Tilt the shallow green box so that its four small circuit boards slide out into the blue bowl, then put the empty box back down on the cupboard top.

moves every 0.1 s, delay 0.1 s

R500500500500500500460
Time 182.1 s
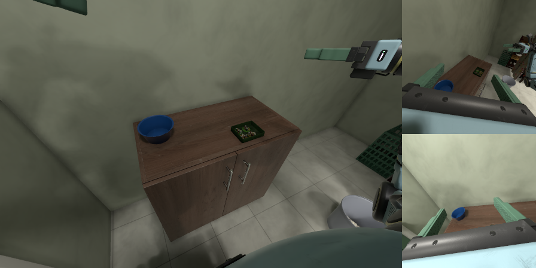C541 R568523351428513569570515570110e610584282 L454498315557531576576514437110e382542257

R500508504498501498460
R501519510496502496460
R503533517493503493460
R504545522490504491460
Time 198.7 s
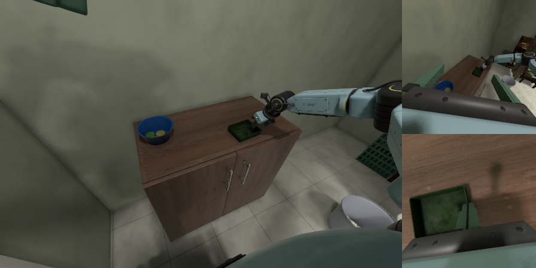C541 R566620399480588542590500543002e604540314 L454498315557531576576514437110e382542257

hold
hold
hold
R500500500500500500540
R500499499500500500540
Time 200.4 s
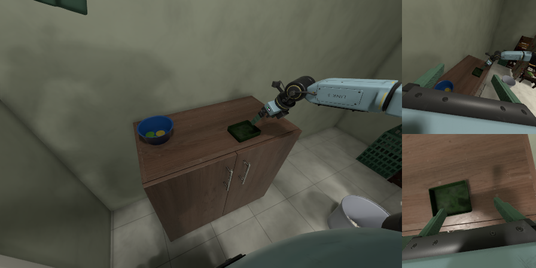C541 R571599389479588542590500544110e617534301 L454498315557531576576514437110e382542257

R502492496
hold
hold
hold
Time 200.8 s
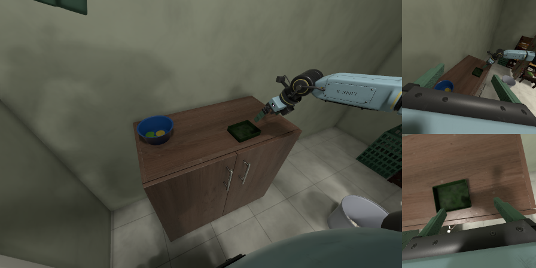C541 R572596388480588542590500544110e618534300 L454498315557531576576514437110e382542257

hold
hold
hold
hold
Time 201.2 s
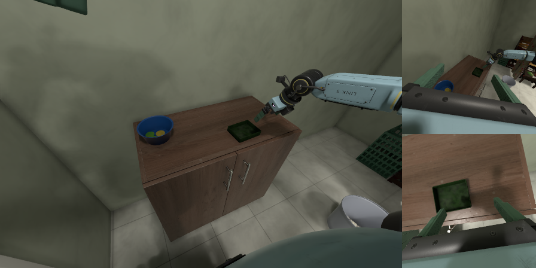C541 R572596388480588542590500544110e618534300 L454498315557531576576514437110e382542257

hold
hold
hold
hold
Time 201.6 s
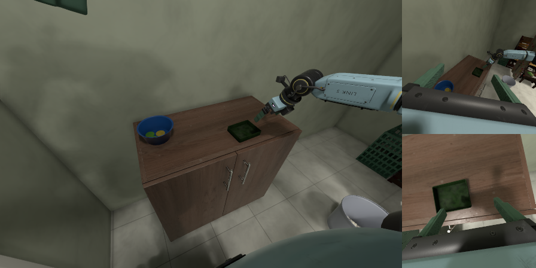C541 R572596388480588542590500544110e618534300 L454498315557531576576514437110e382542257

done
